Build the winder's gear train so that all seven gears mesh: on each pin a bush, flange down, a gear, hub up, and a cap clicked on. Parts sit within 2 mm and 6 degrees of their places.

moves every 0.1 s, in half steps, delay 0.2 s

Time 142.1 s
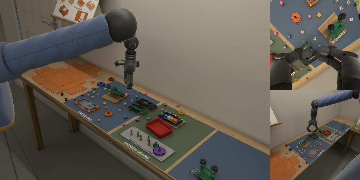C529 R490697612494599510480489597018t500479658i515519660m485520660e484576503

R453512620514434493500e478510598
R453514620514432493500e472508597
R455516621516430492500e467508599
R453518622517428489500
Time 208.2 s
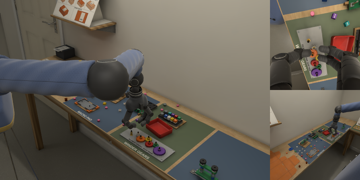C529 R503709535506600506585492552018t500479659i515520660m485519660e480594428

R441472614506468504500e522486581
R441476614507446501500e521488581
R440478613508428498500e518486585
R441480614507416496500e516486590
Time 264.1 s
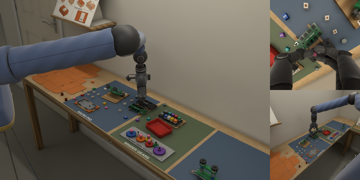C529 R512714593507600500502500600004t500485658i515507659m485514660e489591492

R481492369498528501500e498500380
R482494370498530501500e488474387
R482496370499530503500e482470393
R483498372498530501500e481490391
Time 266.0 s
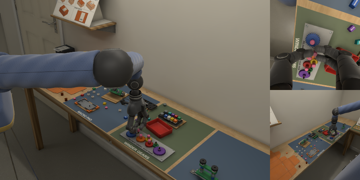C529 R505719531505600496555500584004t500485658i515507659m485514660e483591436

R498504501
R498504501
R498506501
R496504502
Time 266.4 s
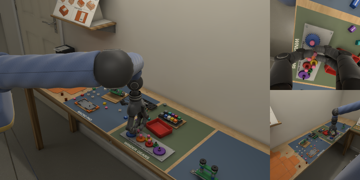C529 R504720531505600496555500584004t500485658i515507659m485514660e483592437

R496504502
hold
hold
hold
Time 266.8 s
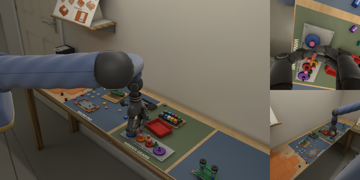C529 R504722531505600496555500584004t500485658i515507659m485514660e483593437

Rm500499500
Rt500499500m500499500
Rt500498500i500502500m500502500
Rt500497500i500503500m500503500
Rt500496500i500505500m500505500
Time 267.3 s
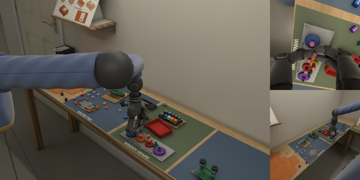C529 R504722531505600497555500584004t500484658i515507659m485514660e483593437

hold
Rt500499500i500508500m500501500
hold
Ri500505501
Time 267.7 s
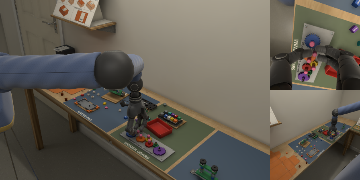C529 R504722531505600496555500584012t500480658i515512659m485519660e483593437

hold
R498486501t500498500i500503500m500502500
R498468501499498498500i500502500
R494456505498482501500i500502500
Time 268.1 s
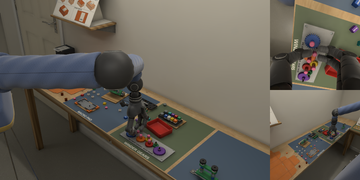C529 R504722531505600496555500584015t500481658i515517660m485518660e483592437

R487456515497456504500e497472508
R479462530497432504500e500468522
R468468547497416504500e504468538
R457472562496406504500e508472552
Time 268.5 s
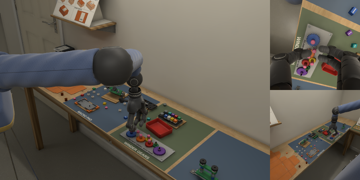C529 R503714533505600497536501593018t500479658i515519660m485520660e482586438

R449476572496404506500e510474564
R446480580498404505500e510476569
R443484582498404505500e509478576
R440488586497404504500e509480585
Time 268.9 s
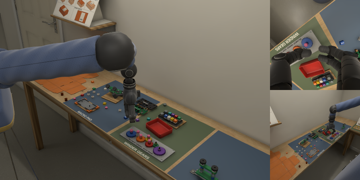C529 R494709547504600497469504595018t500479658i515519660m485520660e484580452

R438492587500404504500e505482587
R439494589500404504500e504484588
R440496586500404504500e501486587
R440500586502404504500e497488589
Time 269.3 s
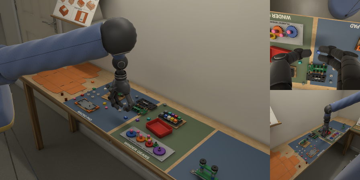C529 R482707564502600498414503552018t500479658i515519660m485520660e485574471

R443502582502406504500e495490585
R445504579501404502500e493492584
R449508572501404502500e491494580
R457514562501406502500e491494567
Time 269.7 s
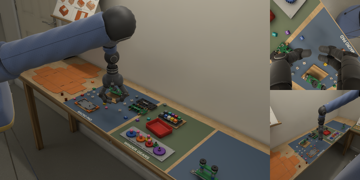C529 R470708582501600499401500484018t500479658i515519660m485520660e484571491

R467518546503408501500e490496556
R479534529503428501500
R490556512503462501500
R496566502500488500500
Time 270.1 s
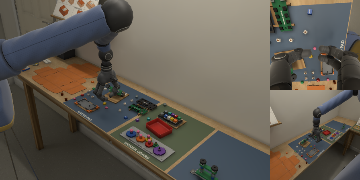C529 R462712594500600500433500426018t500479658i515519660m485520660e482570504

R498558501
R496536502
hold
hold
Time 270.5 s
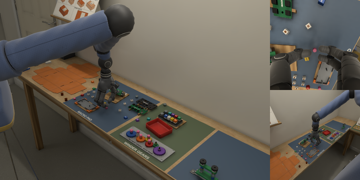C529 R462725595500600500441500419018t500479658i515519660m485520660e484578508

hold
hold
hold
hold
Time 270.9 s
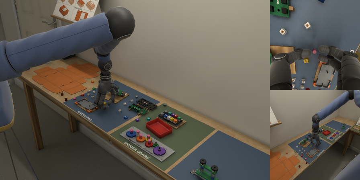C529 R461725595500600500441500419018t500479658i515519660m485520660e484579507

R498498501
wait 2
R498506501t500502500i500499500m500499500e500504504
R499516503m500498499
R499518503t500505500i500495500m500495500
R498516501m500495500
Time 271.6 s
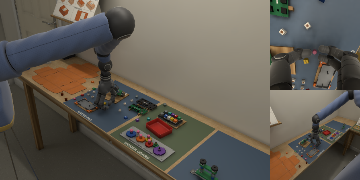C529 R462727595500600500441500419017t500480658i515519660m485519660e484579508

Rt500504500i500495500m500495500
R496502502t500503500i500495500m500495500
Rt500498500i500495500m500499500
Ri500495500m500501500
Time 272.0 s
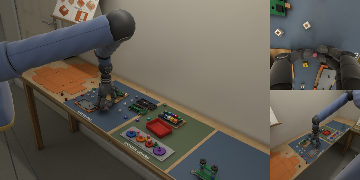C529 R462730595500600500441500419008t500484658i515513660m485515660e484581509

R498498501i500495500
Rt500502499i500500499m500498499
Rm500497499
R498496501i500501499
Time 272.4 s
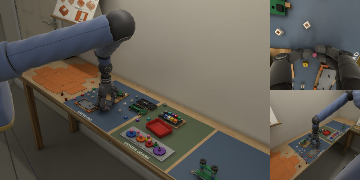C529 R462730595500600500441500419007t500482658i515508660m485515660e484581509

R498486501t500502500
R496478502
R496482502
R497492499m500497499
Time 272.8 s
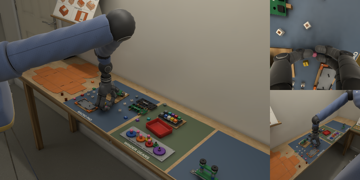C529 R462728595500600500441500419006t500484658i515510659m485514660e484580508

hold
hold
hold
hold
R498478501
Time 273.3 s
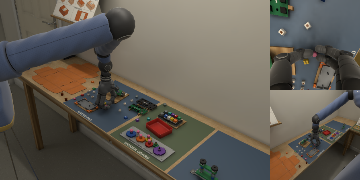C529 R462727595500600500441500419006t500484658i515510659m485514660e484579508

R500454500
R504434491e491456473
R513428478e492450457
R537438448e497460428
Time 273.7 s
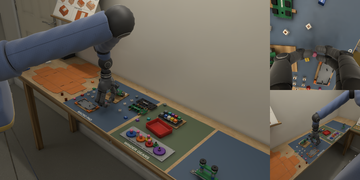C529 R463717593500600500441500419006t500484658i515510659m485514660e483574505

R560458419e504474400
R572474402500502500500e505486388
R574480398e501492390
R572486399498502501500e497496396
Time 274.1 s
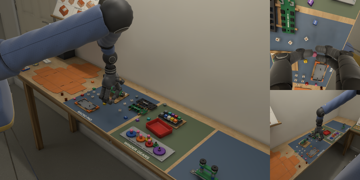C529 R474710579500600501440501420006t500484658i515510659m485514660e483567486

R571490400e495500400
R573492401e492502403
R572494399e491506406
R572496399e488508410
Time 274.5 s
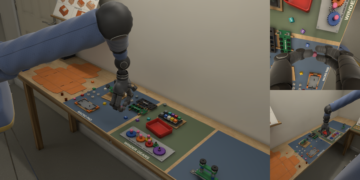C529 R489708557499600501440500420006t500484658i515510659m485514660e481566463

R572498399e488516414
R572502399e495554400
R572502399e499594386
R573508396e494592394
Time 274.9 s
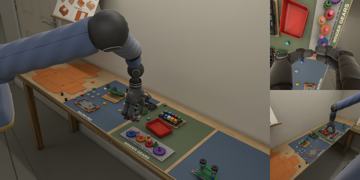C529 R505707536499600501440500420006t500484658i515510659m485514660e479570443

R574510398
R571512404
R564514410
R555522421
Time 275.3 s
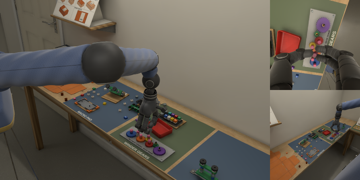C529 R523711512499600501440500420006t500484658i515510659m485514660e476583424

R545528437
R527532464e502546481
R511532486
R500520496
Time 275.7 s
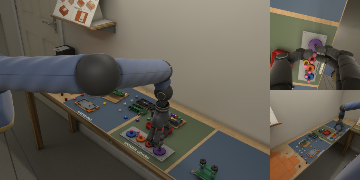C529 R532717500499600500440500420006t500484658i515510659m485514660e474590417

R498504501
hold
hold
hold
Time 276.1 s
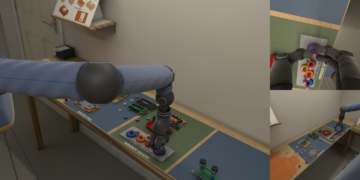C529 R532719500500600500440500420006t500484658i515510659m485514660e475592417

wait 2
R496498502
R497500504
R499502503
R498504501
R497506499
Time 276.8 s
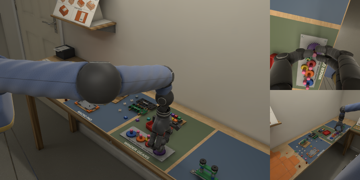C529 R532720500500600500440500420006t500484658i515510659m485514660e475593417

R498506501
R498504501
R496502502
hold
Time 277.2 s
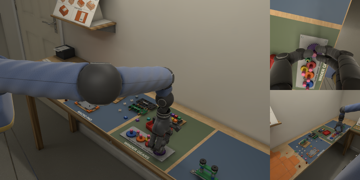C529 R532722500500600500440500420005t500484658i515510659m485514660e475593417

hold
R498498501
hold
Rm500498499
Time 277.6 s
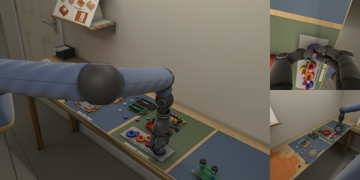C529 R532722500500600500440500420005t500484658i515510659m485514660e475594417

Rt500501500m500499500
Rt500499500i500501500m500501500
Rt500497500i500503500m500502500
Rt500496500i500504500m500504500
hold
Rt500499500i500505500
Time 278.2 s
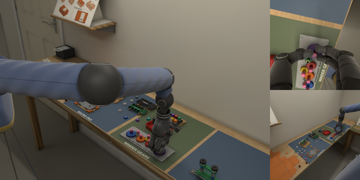C529 R532722500500600500440500420009t500482658i515511659m485515660e475594417

Ri500504501
hold
Ri500502501
R498492501t500499500i500503500m500501499
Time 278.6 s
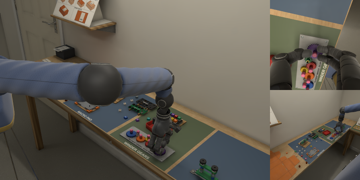C529 R532722500500600500440500420014t500480658i515516660m485518661e475594417

R498476501i500503500
R494460505
R477454521m500501500
R457458539
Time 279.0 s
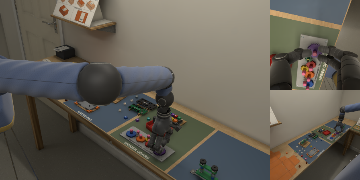C529 R532718500500600500440500420017t500480658i515519660m485519660e475592416

R436470563e508482525
R419484580500502500500
R409492586500512500500
R407492587501526502500
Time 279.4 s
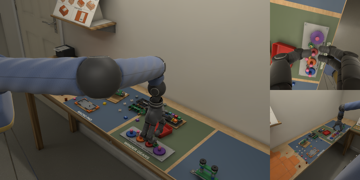C529 R520712512501600500439500421017t500479658i515519660m485519660e476588420

R409494586501544502500e522500554
R411496585501558502500e523502555
R414496583500566500500e524504562
R415496580501570502500e523512560
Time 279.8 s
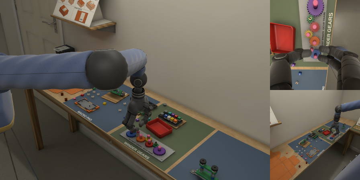C529 R501712530501600500419501442017t500479658i515519660m485519660e480588431

R417496580501572502500e522510563
R417498580501572502500e522514572
R417498580501570502500e521512577
R419498579500570500500e520512580
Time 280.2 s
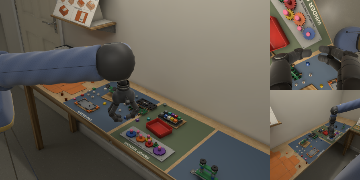C529 R483712547500600499401500489017t500479658i515519660m485519660e485589446

R418500577500572500500e518514581
R418500577503572501500e513518585
R417500580503572501500e512516586
R417502580501574502500e509518594
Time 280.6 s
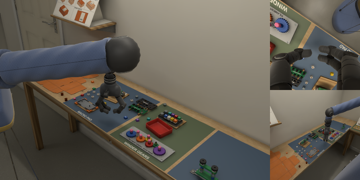C529 R464712566500600500411501546017t500479658i515519660m485519660e489591465

R417502580500574500500e505518600
R415502580500572500500e502518602
R412502584501572502500e498522604
R411504585503572501500e486494614
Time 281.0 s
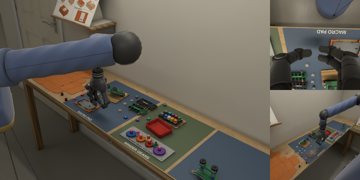C529 R447713582500600499447501585017t500479658i515519660m485519660e490593488

R410506588502572499500e479484620
R410508588500560500500e475500620
R410510588501544502500e472518614
R411512585503524501500e461494615
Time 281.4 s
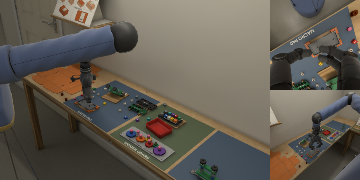C529 R430715599500600499488501599017t500479658i515519660m485519660e486592515

R415514580502510499500e453478615
R423518570e458500599
R436524559e469524576
R459530538e483532547
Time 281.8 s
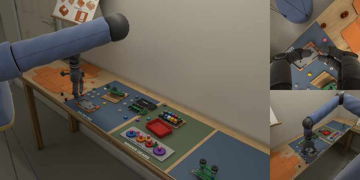C529 R413718615501600499499501600017t500479658i515519660m485519660e476591540

R482534518e494532523
R493526504e501522506
R497512499
hold
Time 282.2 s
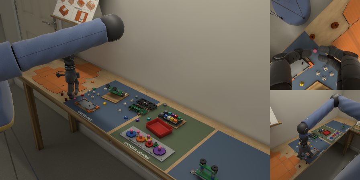C529 R408725621500600499499501600017t500479658i515519660m485519660e473596547

hold
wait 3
R498508501t500501500i500499500m500499500
R499516503t500502500
R497520504t500505500i500495500m500495500
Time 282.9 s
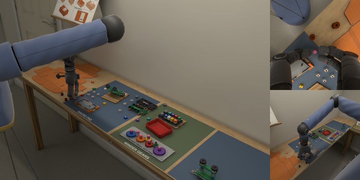C529 R408725621500600500499500600017t500479658i515519660m485519660e473597547

R496516502
R497510499t500504500i500495500m500495500
Rt500503500i500495500m500495500
Rt500498500i500495500m500501500
